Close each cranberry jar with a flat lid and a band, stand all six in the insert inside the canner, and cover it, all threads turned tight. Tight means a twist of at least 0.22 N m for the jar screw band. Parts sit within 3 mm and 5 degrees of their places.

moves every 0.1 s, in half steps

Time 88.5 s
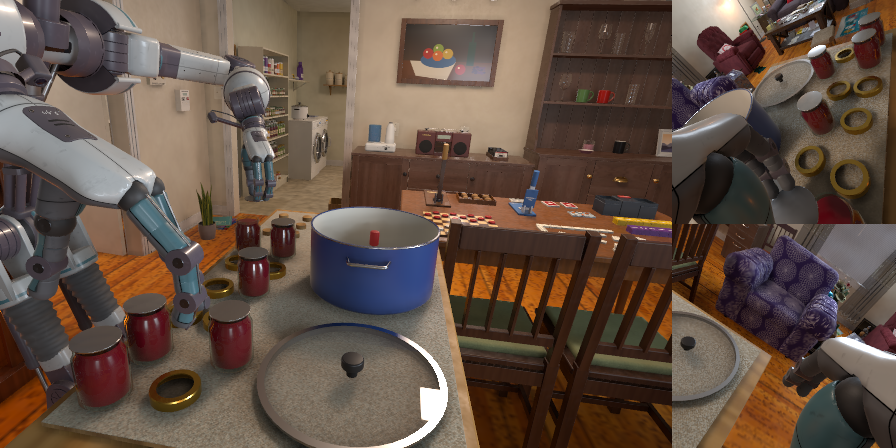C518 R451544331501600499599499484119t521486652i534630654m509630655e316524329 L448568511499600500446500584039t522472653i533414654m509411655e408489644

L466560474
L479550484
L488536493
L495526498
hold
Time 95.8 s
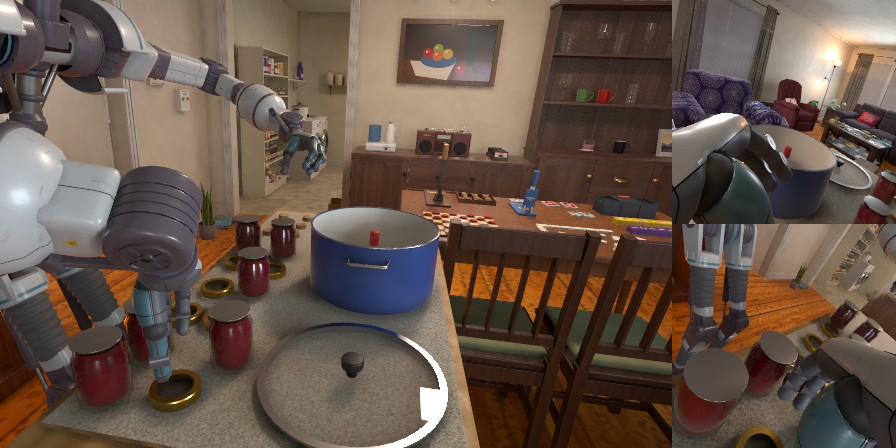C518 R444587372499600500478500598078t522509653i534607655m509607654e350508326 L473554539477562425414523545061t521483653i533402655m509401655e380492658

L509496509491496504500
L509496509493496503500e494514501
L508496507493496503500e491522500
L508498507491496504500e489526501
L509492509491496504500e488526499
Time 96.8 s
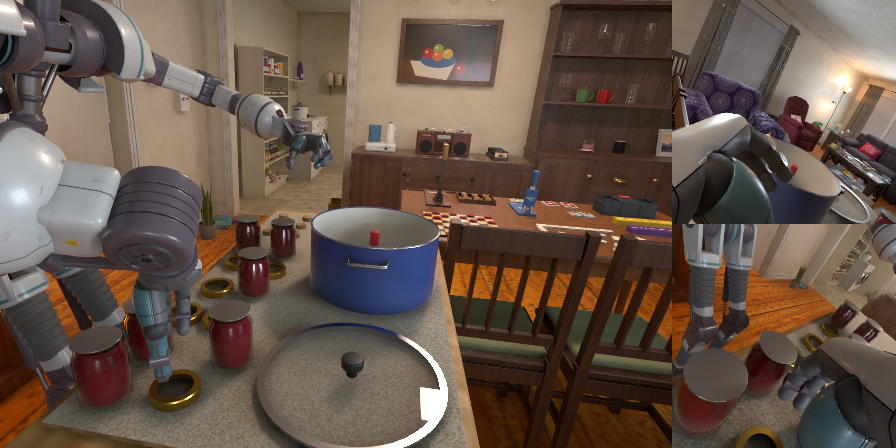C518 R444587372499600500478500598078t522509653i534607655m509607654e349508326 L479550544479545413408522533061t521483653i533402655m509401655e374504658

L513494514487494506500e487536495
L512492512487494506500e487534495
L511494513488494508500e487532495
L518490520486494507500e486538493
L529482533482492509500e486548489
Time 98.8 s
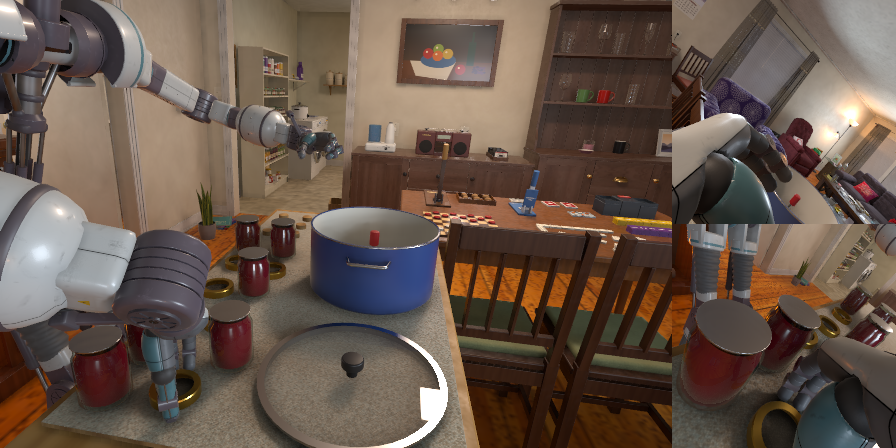C518 R445603372500600500478500598078t522509653i534607655m509607654e353515329 L486545553484525405404518521061t521483653i533402655m509401655e369519655

R499508498
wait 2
Rt499500500m500501501
Rm500499501
R499504498t500504500i500496500m500495501
R499502498m500495500e502492499
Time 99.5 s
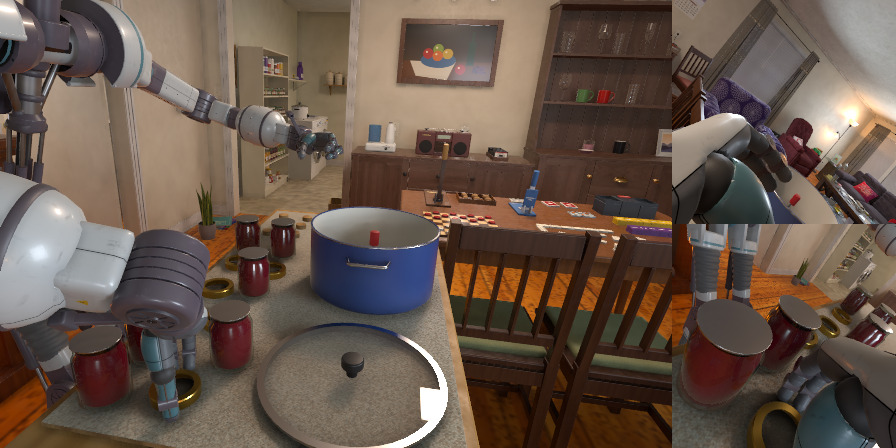C518 R445603372500600500478500598076t521510653i534606655m509606655e352515329 L486545553484525405404518521061t521483653i533402655m509401655e369520655

R501500497i500496500
Rt500504500i500496500m500495500
Rt500504500i500496500m500495500
Ri500495500m500495500
Rt500499500i500500499m500495500
R500502500t500502500i500499500m500499500
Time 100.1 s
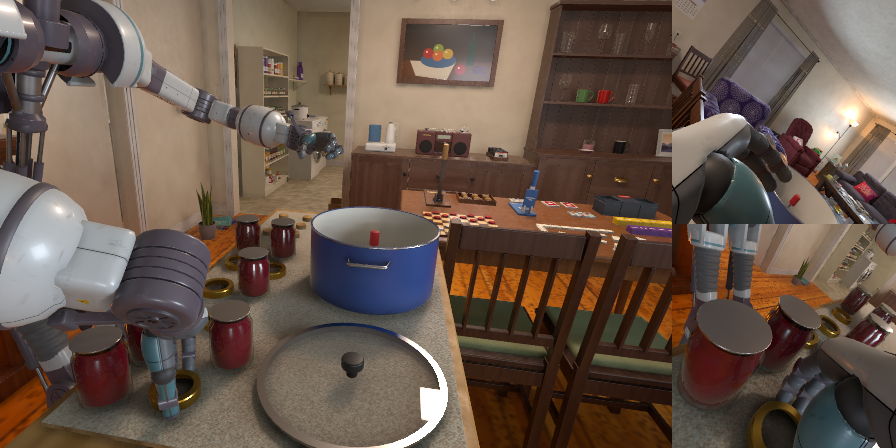C518 R445603371500600500478500598067t522513653i534600655m509600655e353514329 L486545553484525405404518521061t521483653i533402655m509401655e369519655

Rt500507500i500498500m500499500
Rt500509499i500497500
Ri500497500m500498500
Rt500508500i500496500m500497500
hold
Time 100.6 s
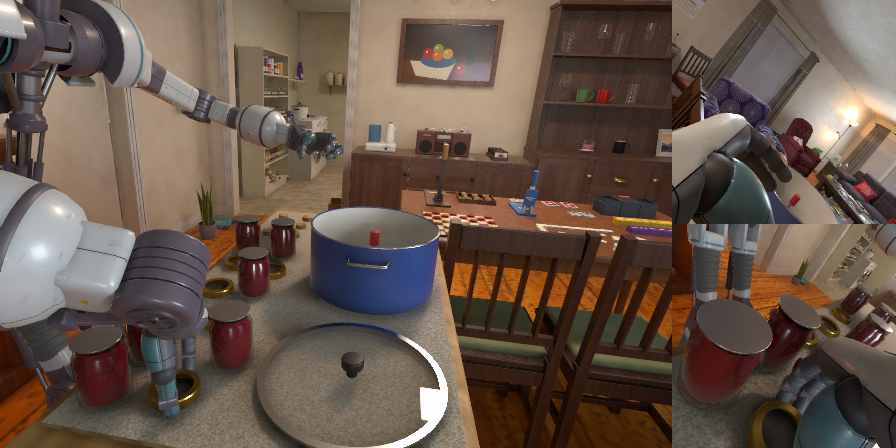C518 R445603371500600500478500598066t522514653i534600655m509600655e353514329 L486545553484525405404518521061t521483653i533402655m509401655e369519655

R500496500
R500468500500498500500
R500430500500490500500
R500392500500464500500
R501374502500436500500e544472503
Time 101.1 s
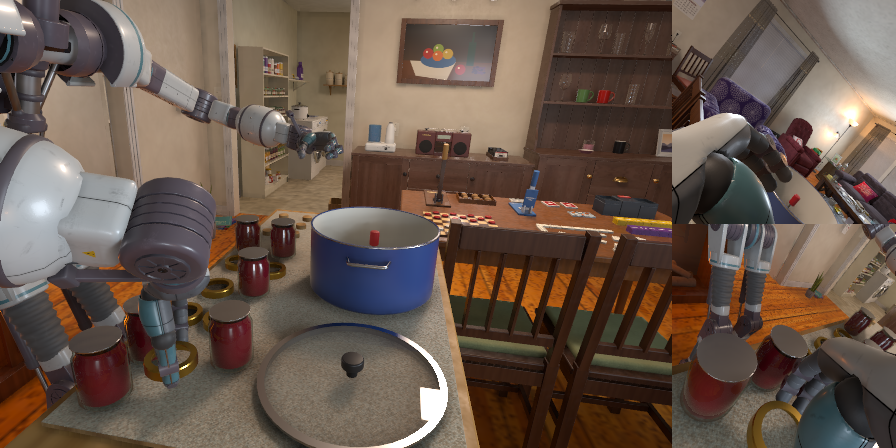C518 R445586371501600500462500592066t521514654i534600655m509600655e353510328 L486545552484525405404518521061t521483653i533402655m509401655e369519655

R506366508499420503500e562472510
R513368518499414503500e578476518
R530388548499414503500e600488532
R545416580499414503500e621496549
R554458598497420504500e630480558
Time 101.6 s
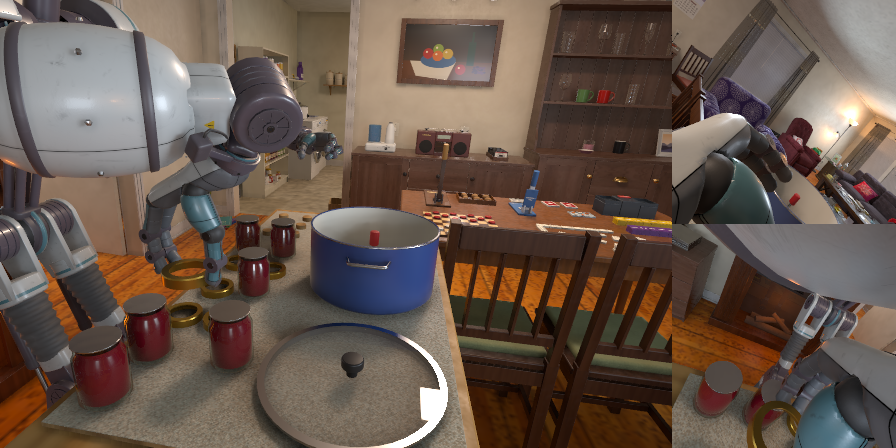C518 R451559383501600501408500540066t521514654i534600655m509600655e374505334 L486545552484525405404518521061t521483653i533402655m509401655e369520655

R555484600497426504500e623450559
R546514587498436501500e606444554
R531546560500452500500e576460543
R515554531500470500500e545478529
R504530509500486500500e520488515
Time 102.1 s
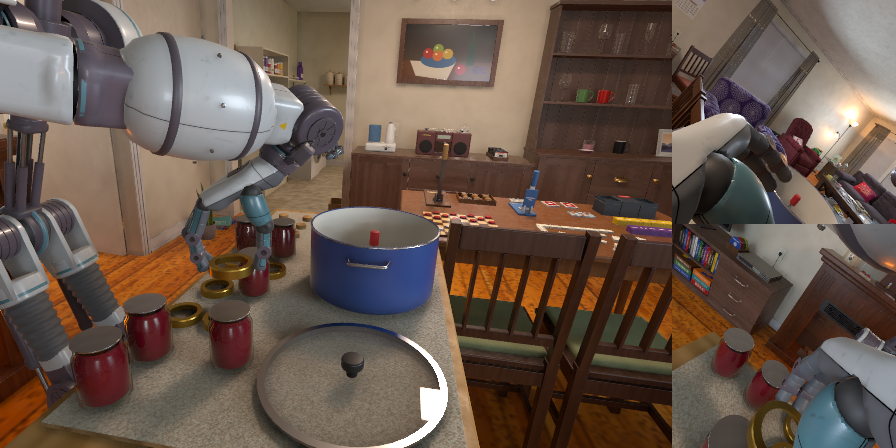C518 R460565400500600499400500498066t521514654i534600655m509600655e397495346 L487545553484525405404518521061t521483653i533402655m509401655e369519655

R500508500
hold
R501500502
hold
hold
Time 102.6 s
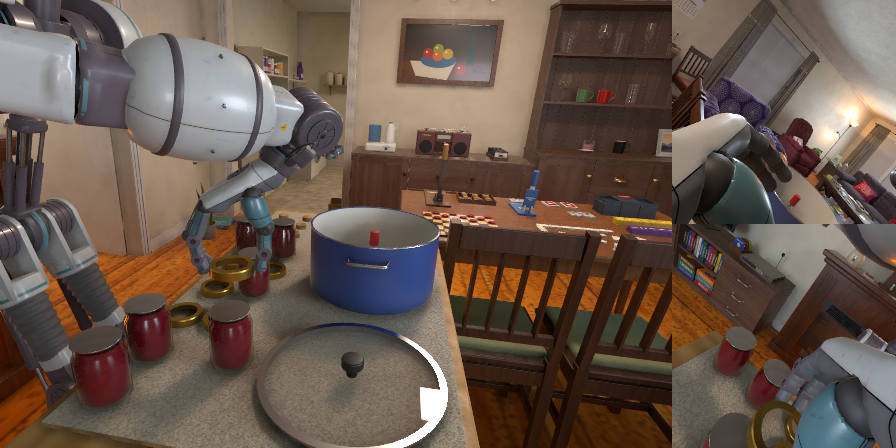C518 R460566400500600499400500496066t521514654i534600655m509600655e398494346 L486545553484525405404518521061t521483653i533402655m509401655e369519655

R501500502
hold
hold
Rt501507500m500496499
hold
R501502497
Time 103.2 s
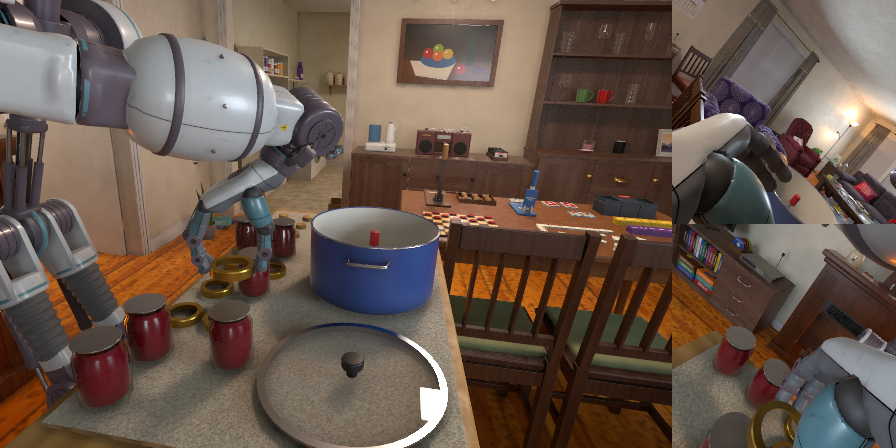C518 R460566400500600499400500496066t522514654i534600655m509600655e398494347 L486545553484525405404518521061t521483653i533402655m509401655e369519655

R502520477e496486495
R504542454e494474492
R504550454502500499500e497474495
R501550471e499492498
R501536488
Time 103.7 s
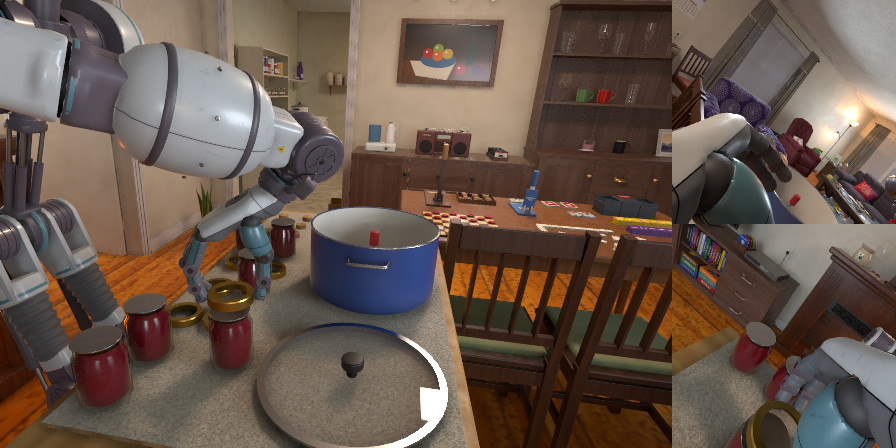C518 R461576392500600500400500496066t522514654i534600655m509600655e398491346 L486545552484525405404518521061t521483653i533402655m509401655e369519655

R499526498
R499520503
R499522503
R499518503
hold
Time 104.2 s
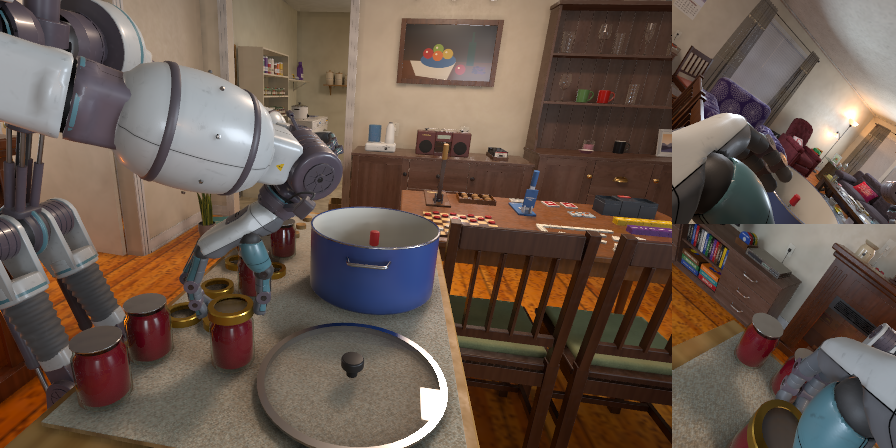C518 R461581392500600500400500496065t522514654i534600655m509599654e398493346 L486545553484525405404518521061t521483653i533402655m509401655e369519655

hold
hold
R501504502500526500500t500511499i499495500m500496500
R503504501500556500500t501521497i499490499m500491498e483508488
R502506499500582500500t501532494i498484498m500485497
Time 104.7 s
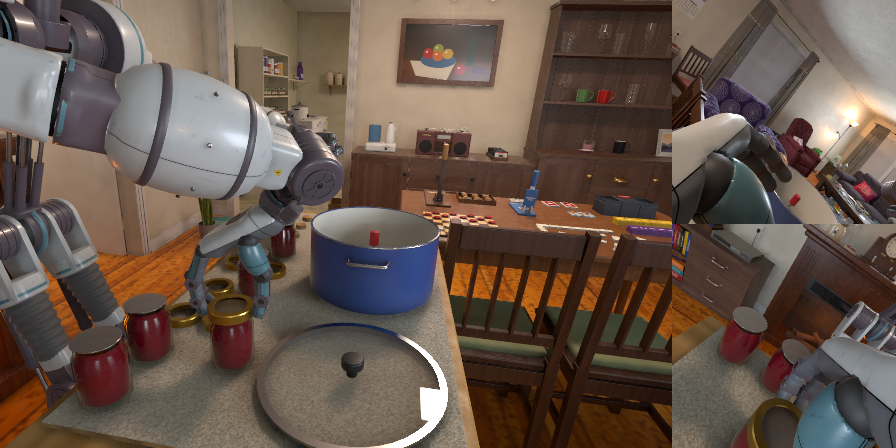C518 R462582392500600500402500522064t522515653i534600655m509599654e397494345 L486545553484525405404518521061t521483653i533402655m509401655e369519655

R503506501500598500500t501533494e453510467
R503504501500606500500t501533494i498482498m499484497
R503504501502608499500t502533494e425504454
R502506499502610499500
R502506499501610497500e405494450
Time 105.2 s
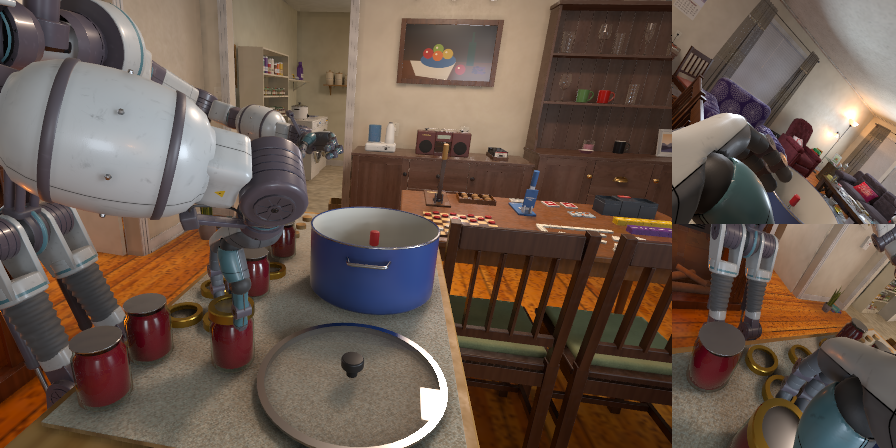C518 R462582392499600499462501593063t522515653i534599655m508598654e381496335 L486545553484525405404518521061t521483653i533402655m509401655e369519655

R502506499501610497500
R502506499501606497500
R501506497501596497500e411486467
R501506497501588497500
R502508499501578497500
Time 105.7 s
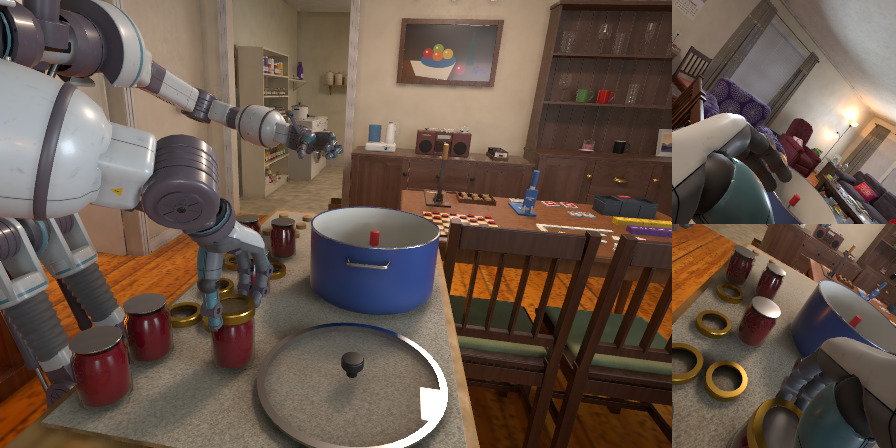C518 R463582391499600499547501588063t522515653i534599655m508598654e358492326 L486545553484525405404518521061t521483653i533402655m509401655e369519655

R500508500501566497500e456482486
R499508498499558498500e469482491
R502508499499554498500e474486492
R502508499500552500500e478498495
R500508500500554500500e480508496
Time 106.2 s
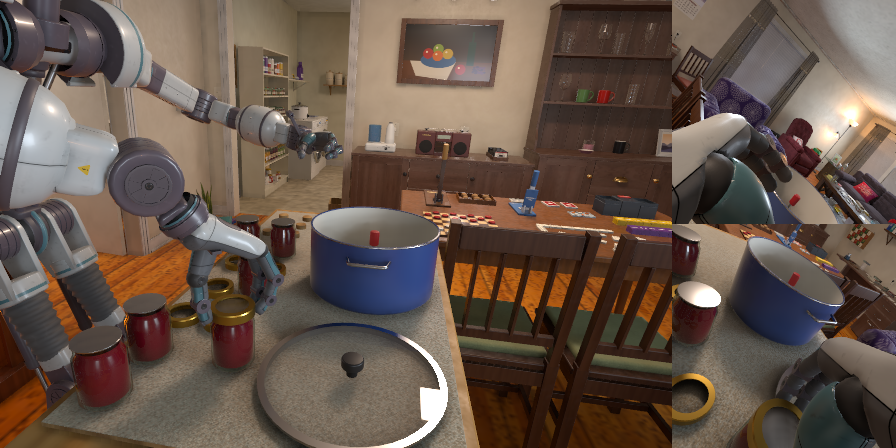C518 R462582391499600500584501554063t522515653i534599655m508597654e350489323 L486545553484525405404518521061t521483653i533402655m509401655e369519655

R501508497499554498500
R501508497499554498500
R502508499499556498500
R502508499498562501500
R502508499498568501500
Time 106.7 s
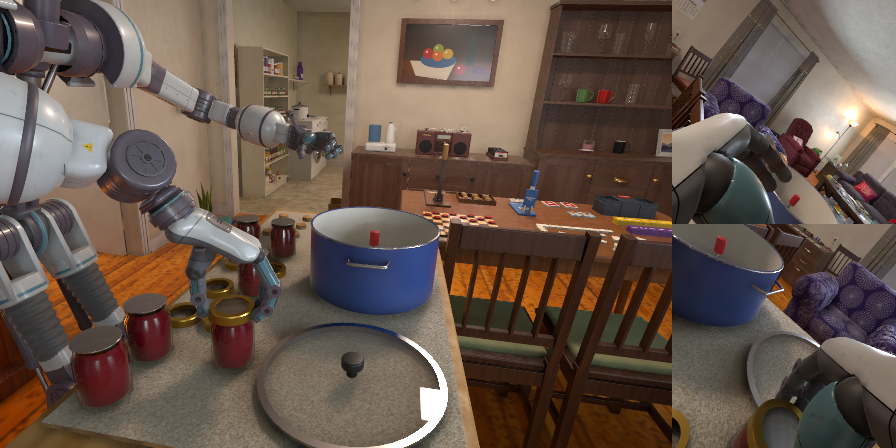C518 R462582391499600501600501504063t522515653i534599655m508597654e348492323 L486545553484525405404518521061t521483653i533402655m509401655e369519655

R502508499497574499500e530520508
R501508497497586499500e552524515
R501508497497598499500t501534494e573530523
R500508500497604499500e591538532
R500508500496604502500e599540539
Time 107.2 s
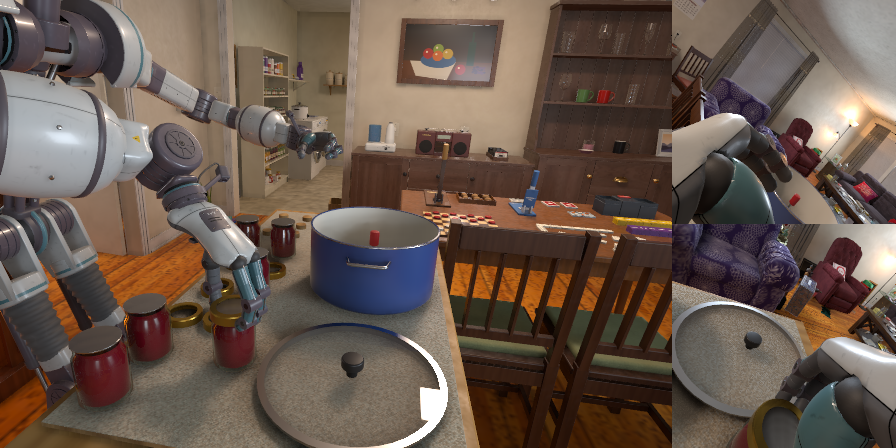C518 R462582391501600502571500429063t522515653i534599655m508597654e362498328 L486545553484525405404518521061t521483653i533402655m509401655e369519655

R499508498496592502500e589536542
R499506498496572502500
R497506499496542502500
R497506499497516504500
R496506497
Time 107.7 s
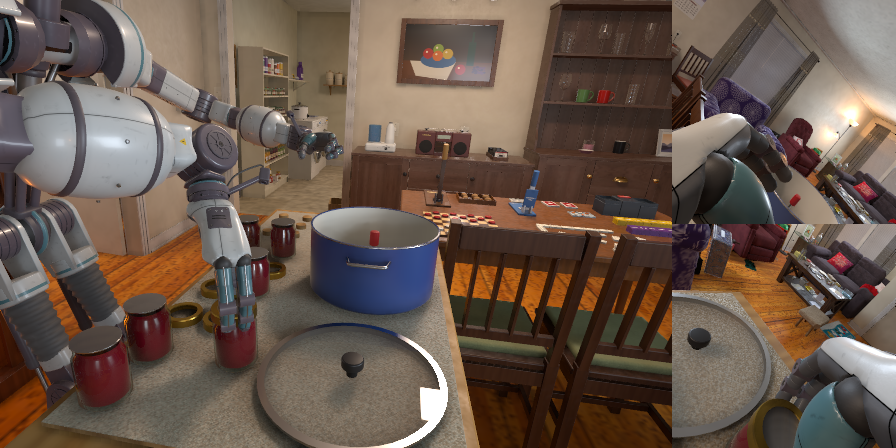C518 R462582391501600500535500406063t521515653i534599655m508598654e375504334 L487545553484525405404518521061t521483653i533402655m509401655e369519655

hold
R498502501 Lt500501500i500499500m500499500
R501480515500496500500 Lt500505500i500495500m500495500
R504452536500488500500 Lt500508500i500492500m500492500
R511432559503460496500e502470495 Lt500510500i500490500m500490500
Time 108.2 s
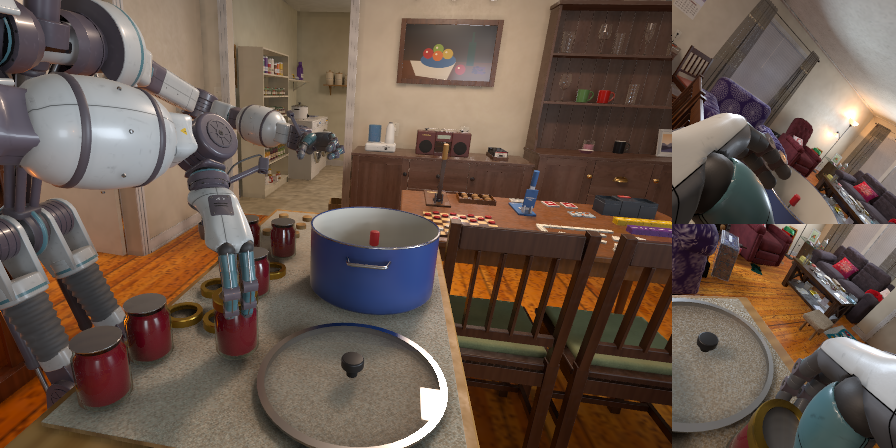C518 R462578394501600500538500408063t521515653i534599655m508598655e377504335 L487545552484525405404518521069t521487653i533397655m509397655e369519655

R512434576505428493500e481460483 L499500498t500511500i500489500m500489500
R511440583506408490500e462462476 L502502472501504502500t500512500i500489500m500489500e514526487
R511444583506402488500e455470475 L505502440502512504500e531550472
R514450580505406487500e458474478 L511500413504520505500e554570454
R513460578505412487500e465478481 L515504402508528507500e570582438
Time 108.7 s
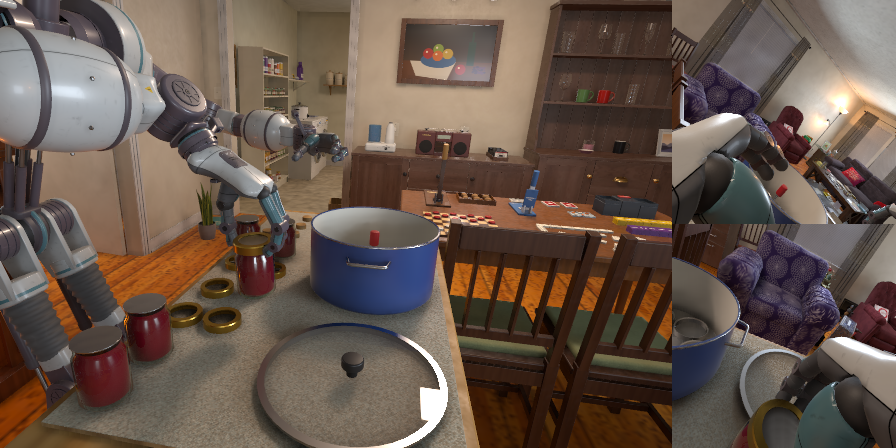C518 R466563416506600505592496460063t521515653i534599655m508598654e370495330 L487545542476526407406515529098t521502653i533383655m509383655e375529650

R514460580505410487500e472478487 L518504394508532507500e585594417
R513454587504404485500e482476491 L519504387510536506500e595594397
R512454585502406481500e498476496 L516504386511534508500e602568398
R511456579502414481500e512472503 L516502390508532507500e600532412
R512460572502422481500e526470508 L513502403507530505500e592512423
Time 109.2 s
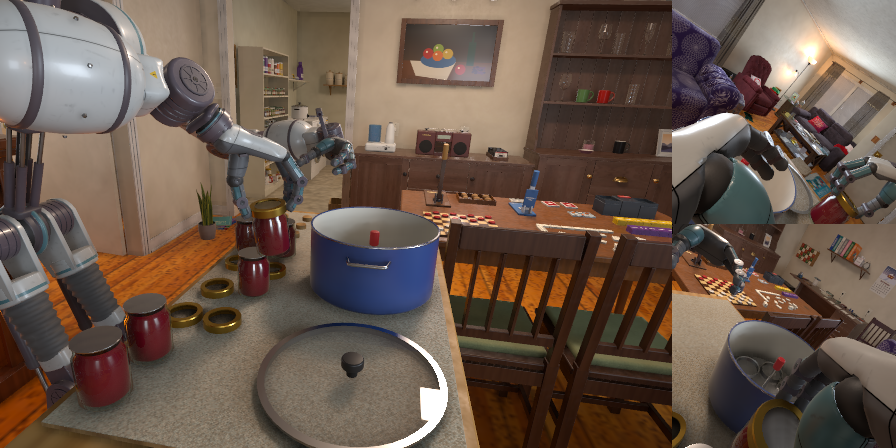C518 R469553438512599511591484539063t521515653i534599655m508598655e370489330 L490546513446529421418506557099t521502653i533383655m509383655e400548626

R511464566501430484500e536468514 L510502415507526505500
R508470558499438485500e538468515 L507502426507522505500
R506470555499442485500e543462520 L507502430506520504500
R507470552498444486500e546468522 L498504432505518502500
R508468554498444486500e548500526 L488508433504518503500
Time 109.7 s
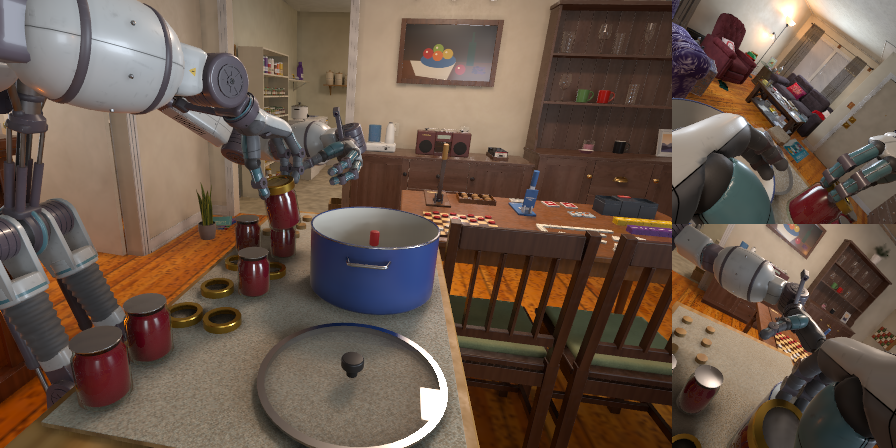C518 R472545453518597517552476582063t521515653i534599655m508598655e380480334 L491546493429531436433499574099t521502653i533383655m509383655e418549608

R506472555496444487500e549542528 L479514433504516505500
R507470556496446487500e551550533 L472514432504514503500
R510466562496454487500e558528539 L453520434503508501500
R507466561497468490500e554506539 L441522442
R501480539500484496500e533502522 L451520462
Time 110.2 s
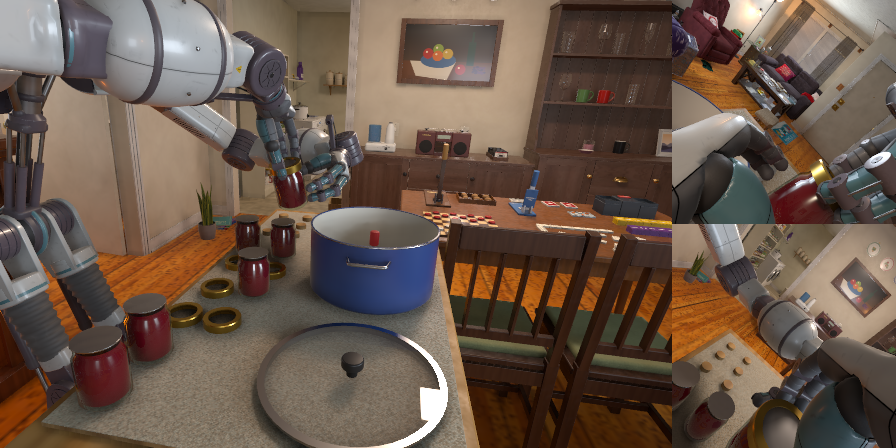C518 R474538469521596521510477597063t521515653i534599655m508598655e395487343 L481551476422530445441495580099t521502653i533383655m509383655e421552599

Re510498506 L471508481
hold
R500498496500500500500
hold
hold
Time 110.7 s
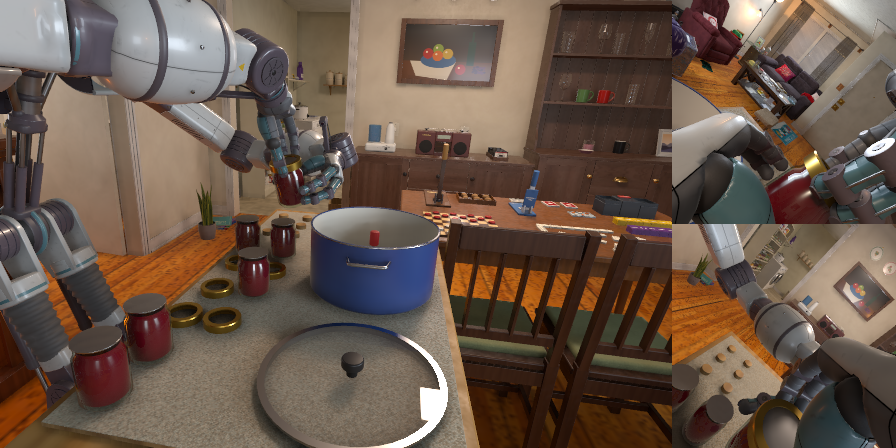C518 R474536470521595522507477597063t521515653i534599655m508598655e396487344 L478552473423530444440495580099t521502653i533383655m509383655e420554599

hold
hold
R497498499t503534494i498483497 L498498501
hold
R497498499
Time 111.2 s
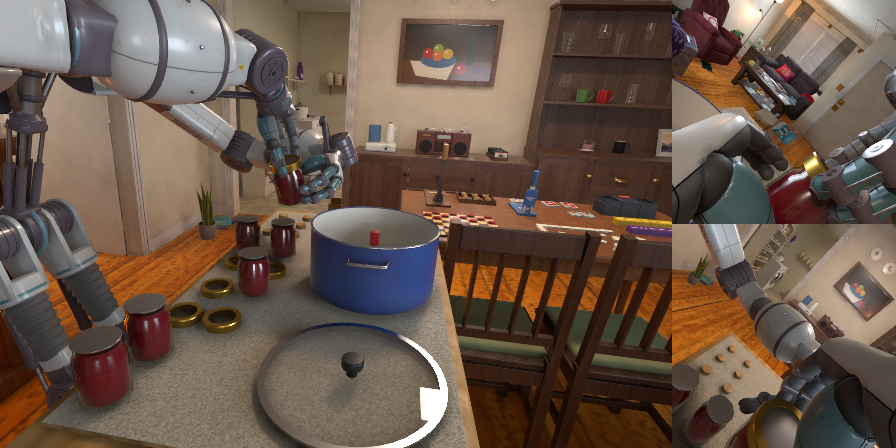C518 R474537470521595522507476597063t522515653i533599655m508598655e396487344 L478552473423530444440495580099t521502653i533383655m509383655e420554599

L498500501
hold
Li500499500
R498498501497484495500 L494502496t500496500i500503500m500504500
R498498501493460490500 L485506492t500495500m500505500
R498498501487434486500e544520537 L481510487498500501500
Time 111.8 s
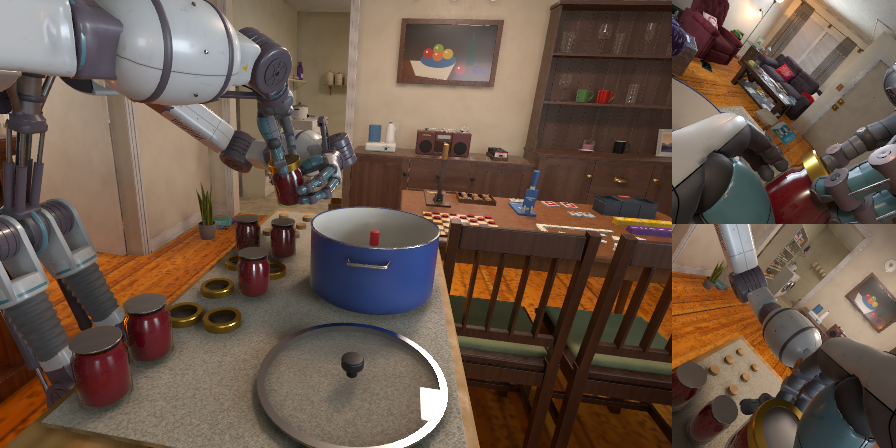C518 R473537470521595522494479598063t522515653i533599655m508598655e398489345 L476553473423530444440495580093t521499653i533385655m509386655e419554600

R500498500482414482500 L481508487t500496500i500504500m500505500
R499496503482404480500e571500566 L481508489499500503500t500496500m500505500
R499496503480402481500 L480508490t500496500i500504500m500505500
R498496501479402479500e574476576 L479508488t500496500i500504500m500505500
R496498502479402479500 L477508489t500496500m500505500
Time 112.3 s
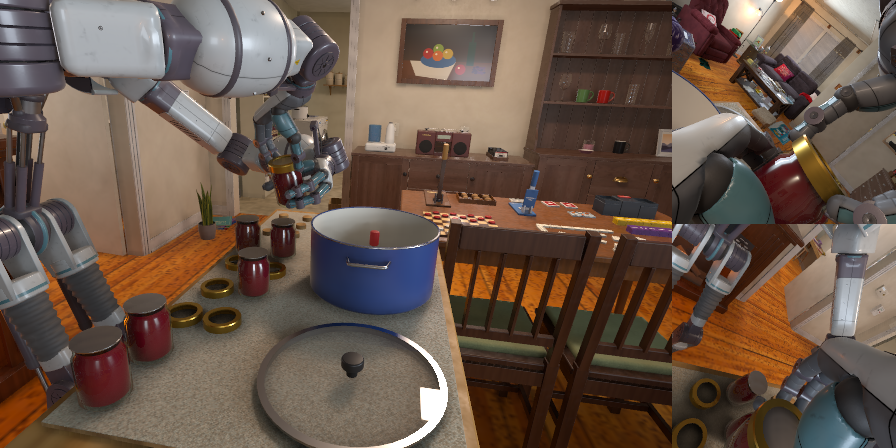C518 R473536470520595524427499568063t522515653i533599655m508598655e414490361 L472554470422529444440495580082t521494653i533390655m509393655e417556599

R497498499479402479500e562468574 L481506489t500496500i500504500m500505500
R497496499477404480500 L487504491498500501500t500496500i500504500m500505500
R499496498476404478500e546460564 L491502495t500496500i500504500m500505500
R499498498476404478500e538458557 Lt500496500i500504500m500505500
R499496498480414481500e528436544 Lt500496500i500504500m500505500
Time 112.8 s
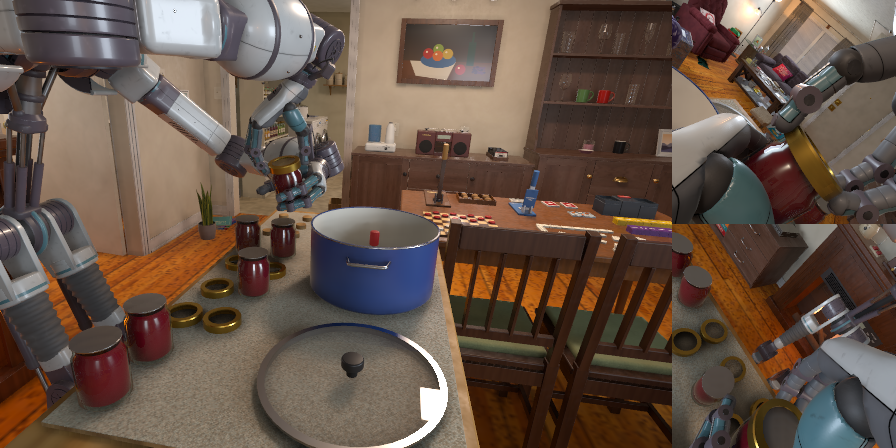C518 R472537470518596523406523476063t522515653i533599655m508598655e427482377 L468556468422528444440495580069t521487653i533396655m509401655e415558599

R497496499483430484500e517434532 Lt500496500i500504500m500505500
R498496496489456490500 Lt500496500i500504500m500506500
Lt500496500i500505500m500506500
Lt500496500i500505500m500506500
R501498497499500498500 Lt500496500i500505500m500506500
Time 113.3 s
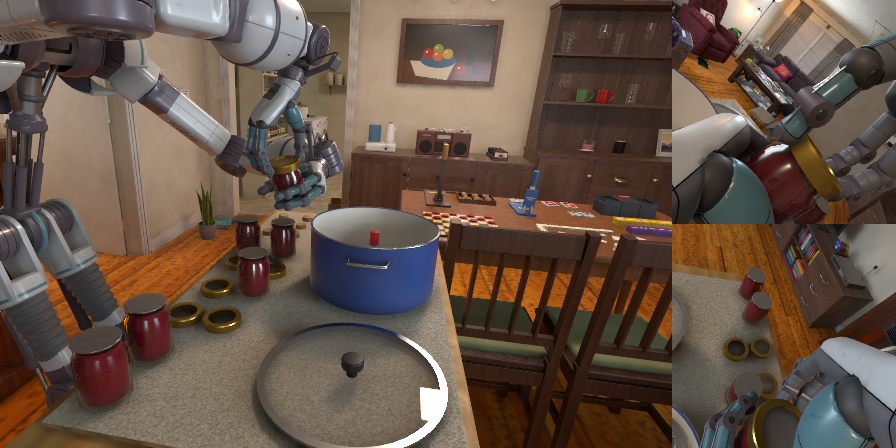C518 R472537470517596522422527444063t522515653i533599655m508598655e429474382 L468556468422528444440495580055t521482653i533403655m509410655e415558600

R500496500t501534493m501485496 L500500500t500496500i500505500m500506500
R498496501 Lt500496500i500506500m500506500
Lt500496500i500506500m500506500
Lt500495500i500506500m500506500
Lt500495500i500501500m500506500
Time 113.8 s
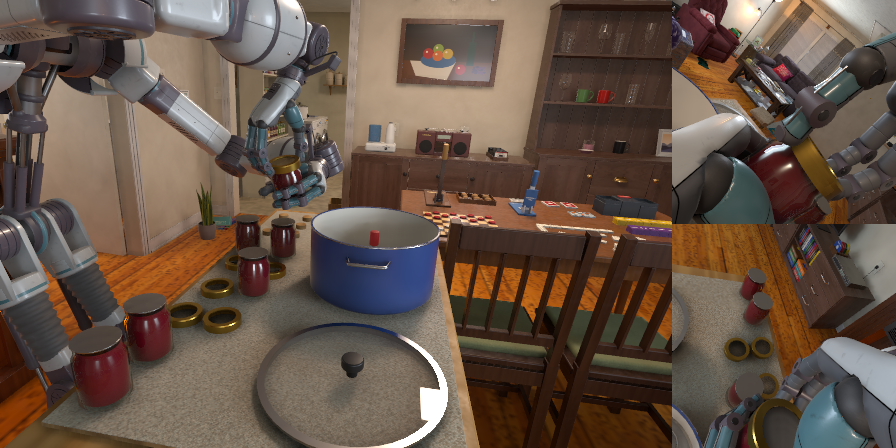C518 R472537470518596521422527444063t521516653i534599655m509598655e429474382 L468556468422528444440495580041t521476653i533411655m509419655e415558599

Lt500499500m500506500
Lt500501500m500506500
Lm500506500
Lm500506500
Lm500506500
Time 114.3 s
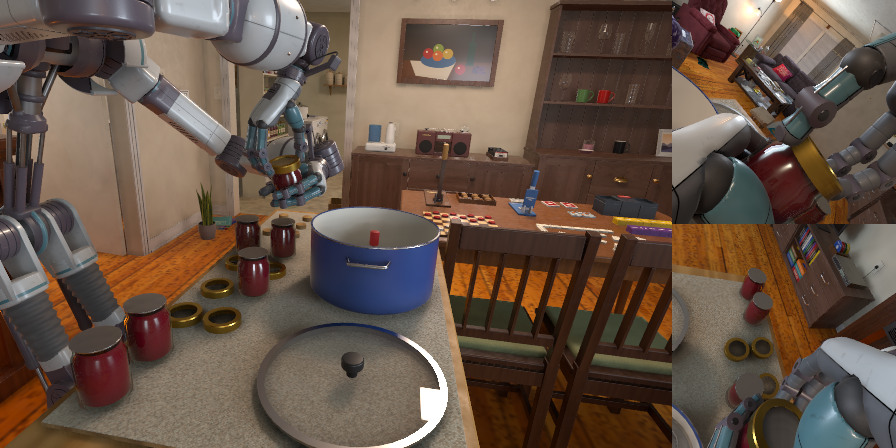C518 R472537470518596521422527444063t521516653i534599655m509598655e429474381 L468556468422528444440495580037t521476653i533410655m509428655e415558599

Lt500494499i500503499m500501499
Lt501488499i500505499m500502498
Lt501484498i500507499m499504497
Lt501487498m499506497
hold
hold
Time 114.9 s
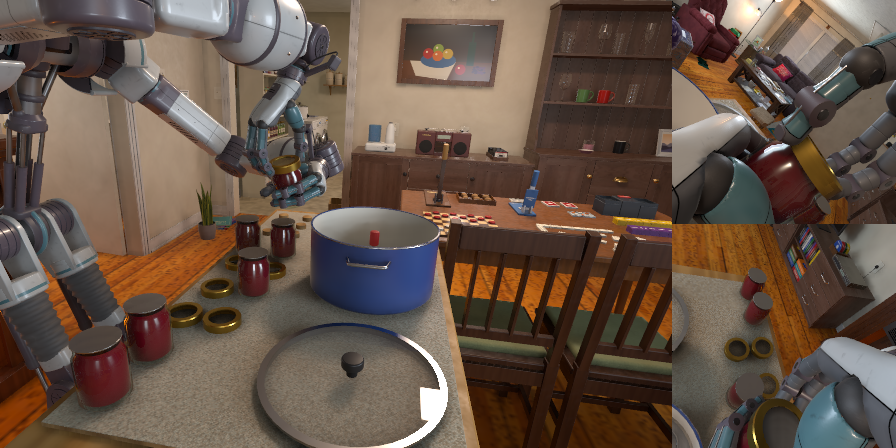C518 R472537470518596522422527444063t521516653i534599655m509598655e429474381 L468556468422528444440495580029t521471653i533414654m509429654e415558599

R498498501504516503500 L500500500500496500500
R498498501509540509500e492508488 L502500499500492500500
R500498500514566515500 L501500497499490498500
R501496502516584519500e478526464 L503500496498486496500
R498500501518592520500 L501502497498484496500
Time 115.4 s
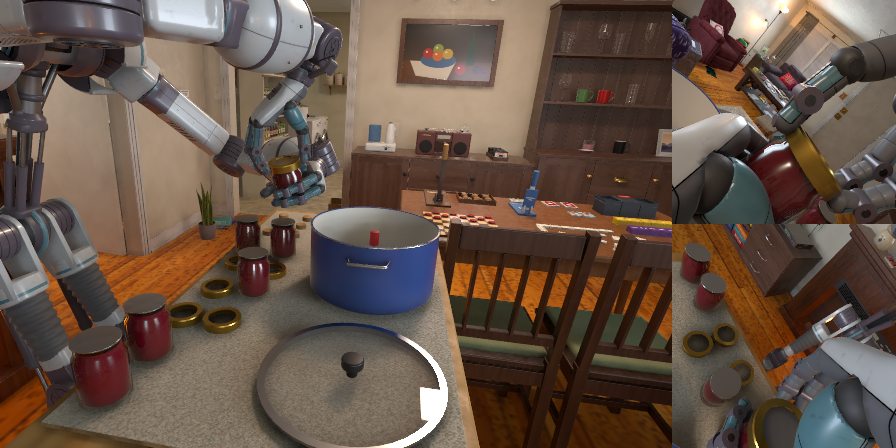C518 R472537470518596522406523476063t521516653i534599655m509598655e427477377 L468556467426528439436497577029t521471653i534415654m509430653e412559602

R499496503520594519500 L502500499498484496500
R498496501521594521500 L503498496496486497500
R500498500521594521500 L503500496496486497500
R500498500521594521500e439528427 L503500496497484499500
R499496503523596520500t503534494m499484496 L504500498499484498500
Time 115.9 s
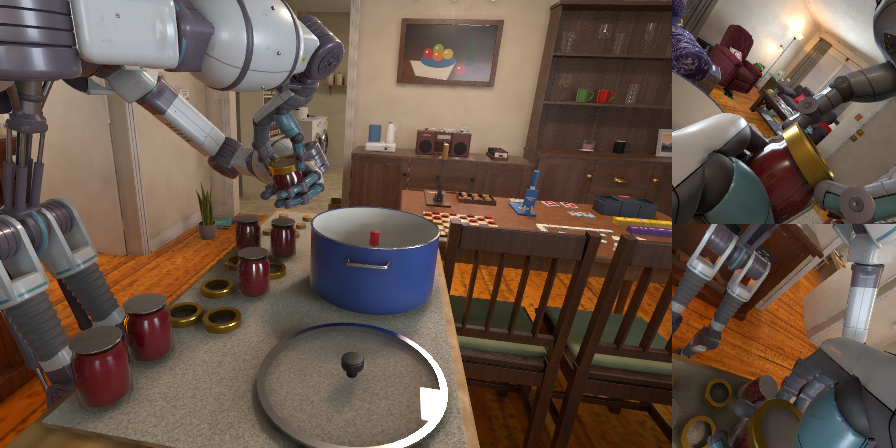C518 R473537470519596521425501566063t521515653i534599655m509598654e414487361 L470556466438528427424502565029t520471653i534415654m509430653e407561606

R498496501523596520500e425510427 L501498497498484496500
R498496501522596518500 L501500497498484496500
R498494501519588517500e435486443 L503498496496486497500
R498500501518574514500 L501502497497490499500
R498500501515564513500e457470465 L501502497499490498500
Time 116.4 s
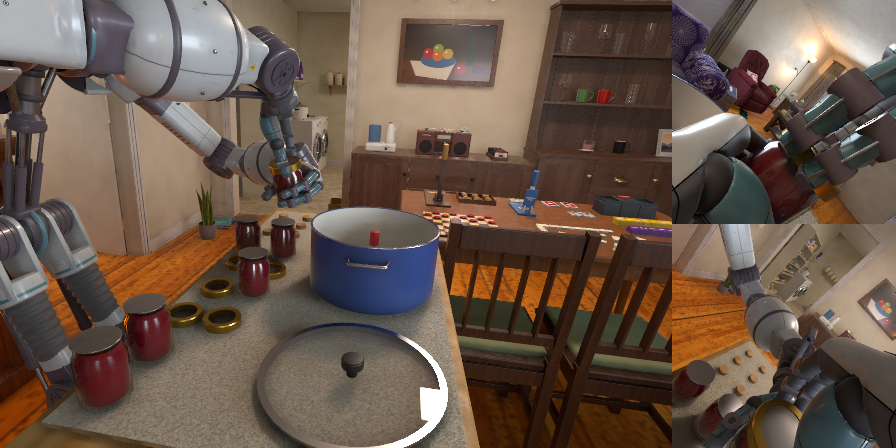C518 R474537470520596521498479598063t522515653i534599655m509597654e398486345 L471556465448528419417505555029t521471652i533415654m509430653e402562609

R500496500513558509500 L504498498499490498500m500503499
R498496501512552507500 L502498499499492498500
R496500502511548508500 L499502498499494498500
R496498502511544508500e483510488 L501500497499494498500
R496496502511546508500e484554490 L501500497499492498500
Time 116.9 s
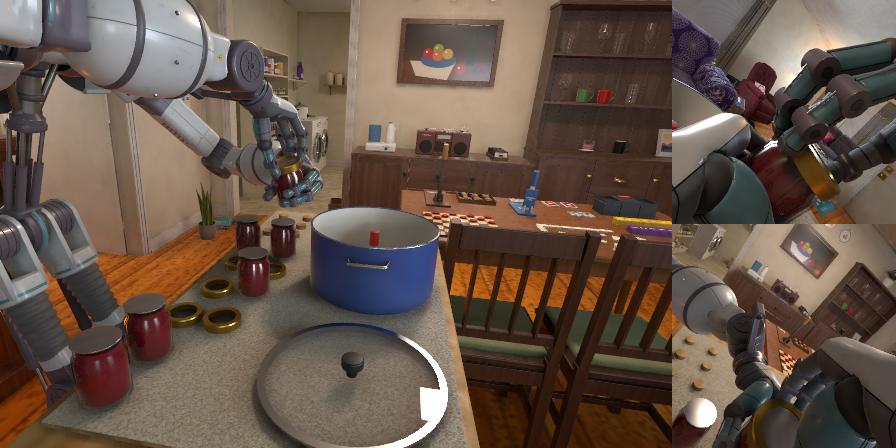C518 R474537470520596521545472585063t521515653i533599655m508597654e392479341 L472556465455527415413508549029t521471652i534415654m509430653e400562610

R498498501511552508500e486582493 L501502497499490498500
R500496500511558508500 L501500497499490498500
R500494500511560510500 L502496499499490498500e498490510
R498496501512568512500 L502500499499490498500
R498498501513576514500 L502500499499488498500
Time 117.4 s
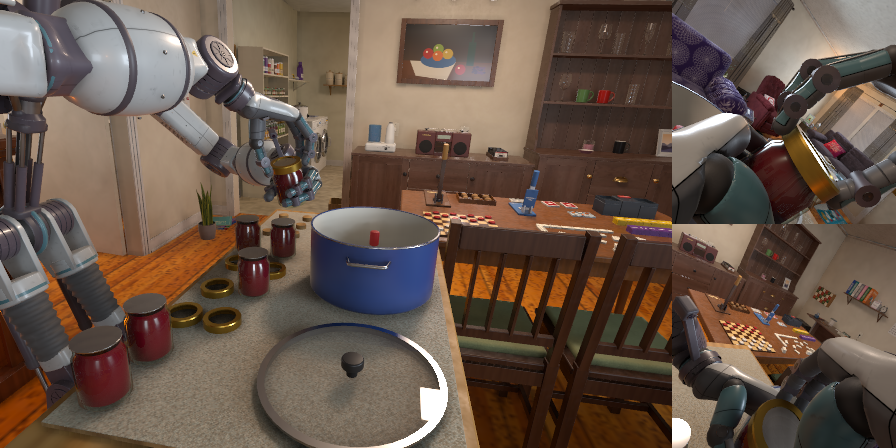C518 R474537469520596520584473546063t521515653i533599655m508598654e391496342 L472555464463527411409510540029t521471652i534415654m509429653e399561613

R498498501514584515500 L504502498499486498500
R500496500515592517500e569538560 L504500500496484497500
R500496500515588517500t508534494 L505500502496484495500
R496498502511574515500e568512563 L504500503496488497500t502491499i499504499e490502507
R497496499504550509500t511534494e551490547 L501496502498490496500
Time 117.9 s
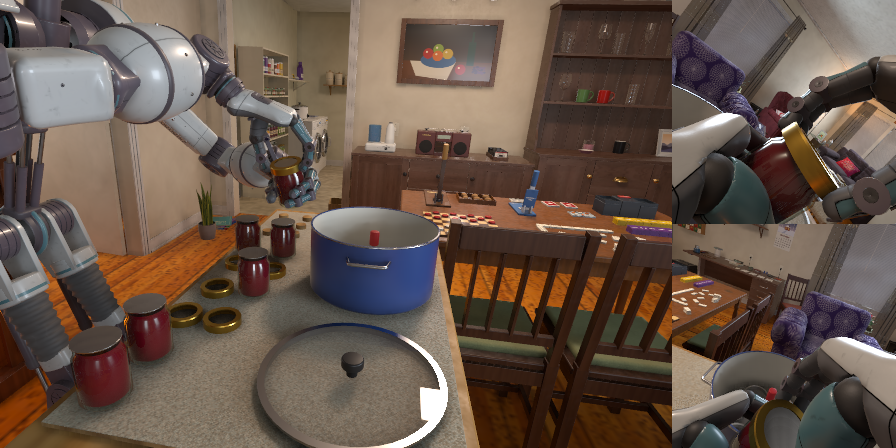C518 R474538469520596521596486474063t518515653i534598654m509599655e405505355 L474556464474525407405512530027t522470652i533414654m509430653e397561615

R497496499500524504500
L500500500
R498498496498504501500
hold
R500498500t511534494 Lt500492499m500502500
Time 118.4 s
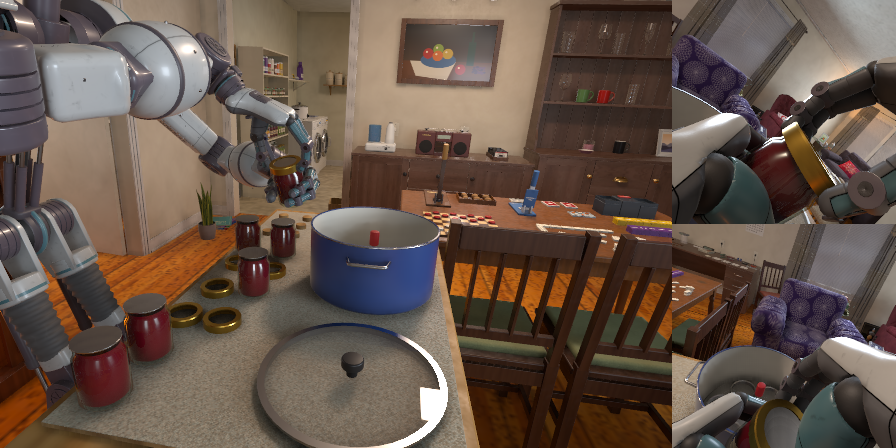C518 R473538469520596519593487465063t518515653i534598654m509599655e408504357 L473555464475526407405513529027t522470652i533415653m509431653e397561615

Lt500496500i500502500m500501500
R499496498 L502502504t501500500i500499500m500500499
R499494498 L502504504t501500500m500500499
R499492498 L502506504t500499500i500499500m500499500
R496482497 L501508502t500499500m500499500
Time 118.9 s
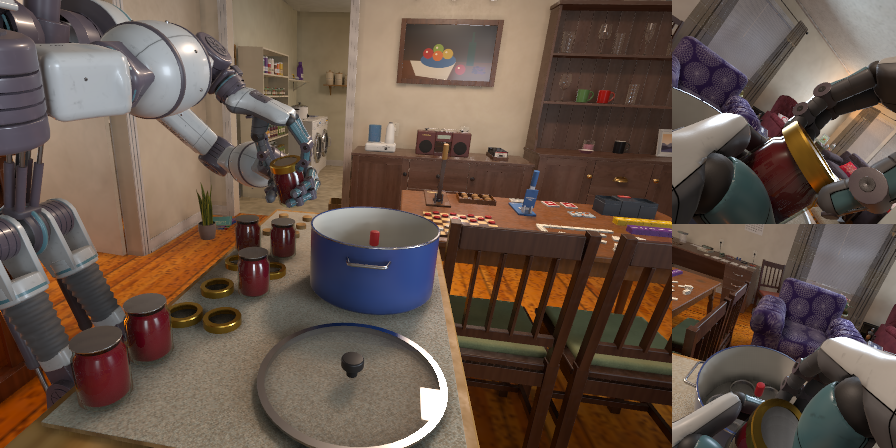C518 R473537469520596519593488465063t525514653i534599654m509597654e408504357 L474556464476526406405513528031t523472653i533413654m509429653e396561615

R493466495 L501510502t499500500i500499500m500498500
R489446490t501535493m500487496e500466491 L502512504t499504499i500494500m500494500
R486430485e498456487 L502516504t499509500i500488501m500484501
R499414479t499535493e496450487 L502516504t499514500i500484501m500479501
R520404473e497446488 L501514502t499513501i500487501m500479501
